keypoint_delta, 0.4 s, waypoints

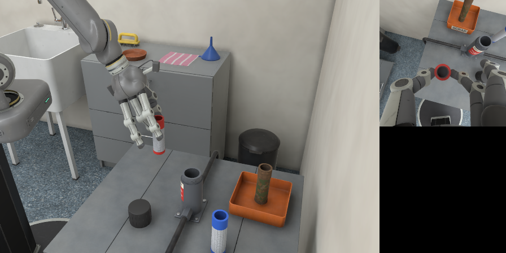R -100 504 864, 49 87 -6, -12 0 -99, 30, tips 0 -28 175, 30 95 176, 0 25 177, -30 95 176. Camera 696, 0 52 85, 100 0 0

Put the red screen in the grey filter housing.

R570433402500501465493501497t500518493i500500500m500472489r500500500
